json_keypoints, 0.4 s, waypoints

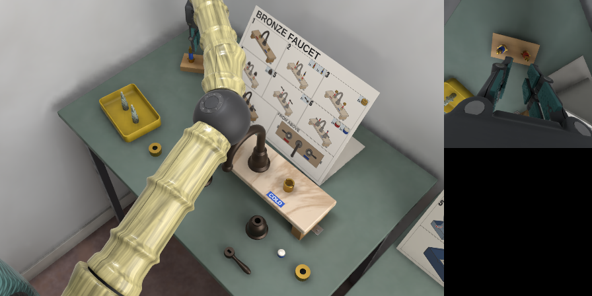R 990 -182 122, -1 1 -100, 6 -100 -1, 30. Camera -14 -563 1129, 54 18 -82, 29 -96 -1
{"arm": {"points": [992.1, -183.6, 242.4, 988.9, -157.2, 122.8, 992.0, -207.2, 122.2]}}

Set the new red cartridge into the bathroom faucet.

{"arm": {"points": [1012.8, -193.5, 233.9, 1009.6, -168.0, 114.1, 1015.3, -217.7, 113.8]}}
